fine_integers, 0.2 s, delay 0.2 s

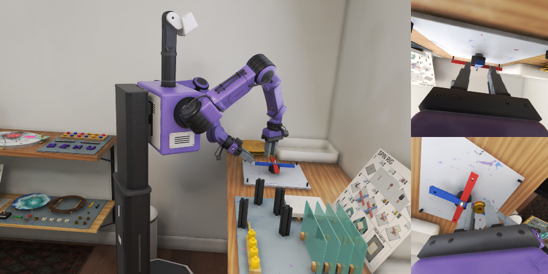R 510 -138 129, 0 7 -100, -99 -12 0, 26. L 464 -53 81, 72 -44 -53, 52 85 0, 40. Base. Camera -494 -1383 666, 45 85 -29, 89 -45 5
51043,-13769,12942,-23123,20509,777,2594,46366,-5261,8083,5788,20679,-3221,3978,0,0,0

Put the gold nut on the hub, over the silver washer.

53760,-12707,12713,-26690,15856,934,8,46359,-5256,8109,5784,20683,-3234,3978,-1,-1,-1
